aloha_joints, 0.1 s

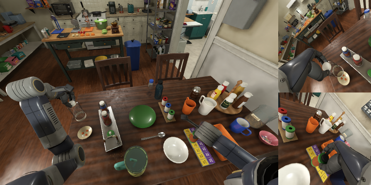R joints 96 56 -118 124 10 -88 88, 352 -349 179, 0 0 -100, 63 -78 0, 34, tips 15 23 124, 23 72 126, 5 71 125, -10 43 56, -22 42 51. L joints 18 38 5 106 7 -109 -12, 501 328 335, 0 0 -100, -99 -11 0, 24, tips 14 -27 124, 22 -66 125, 5 -65 125, -10 -43 56, -22 -42 51. Torso joints 665. Base. Camera 114 -6 778, 70 -5 -71, -7 -100 0
[0.313, 0.667, 0.083, 1.858, 0.128, -1.895, -0.210, 0.25, 0.014, -0.027, 0.124, 0.022, -0.066, 0.125, 0.005, -0.065, 0.125, -0.010, -0.043, 0.056, -0.022, -0.042, 0.051, 1.683, 0.977, -2.053, 2.167, 0.178, -1.536, 1.539, 0.35, 0.015, 0.023, 0.124, 0.023, 0.072, 0.126, 0.005, 0.071, 0.125, -0.010, 0.043, 0.056, -0.022, 0.042, 0.051, 0.665, 0.000, 0.000, 0.000]

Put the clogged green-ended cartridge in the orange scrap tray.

[0.313, 0.672, 0.083, 1.857, 0.127, -1.899, -0.209, 0.09, 0.018, -0.068, 0.104, 0.021, -0.042, 0.116, 0.005, -0.045, 0.116, -0.010, -0.042, 0.056, -0.021, -0.041, 0.052, 1.731, 1.084, -2.024, 2.078, 0.279, -1.499, 1.668, 0.20, 0.020, 0.065, 0.105, 0.021, 0.046, 0.118, 0.005, 0.050, 0.116, -0.010, 0.043, 0.055, -0.021, 0.042, 0.051, 0.663, 0.000, 0.000, 0.000]
